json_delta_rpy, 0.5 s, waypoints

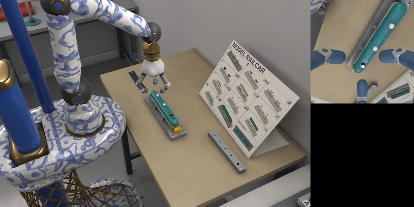R 355 -29 182, 1 -1 -100, 100 -1 1, 55, tips 0 -35 136, 31 18 137, -31 18 137. Base. Camera -10 -893 950, 29 68 -67, 91 -42 -3

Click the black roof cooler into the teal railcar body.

{"arm": {"position": {"x": -1.7, "y": 3.4, "z": 1.9}, "rotation": {"roll": 0.3, "pitch": 0.4, "yaw": 0.1}, "thumb": {"thumb_x": 0.0, "thumb_y": -0.5, "thumb_z": 0.4}, "index": {"index_x": 0.3, "index_y": 0.1, "index_z": 0.1}, "middle": {"middle_x": -0.3, "middle_y": 0.1, "middle_z": 0.1}}, "base": {"forward": 0.0, "left": -0.2, "turn_left": 0.0}}
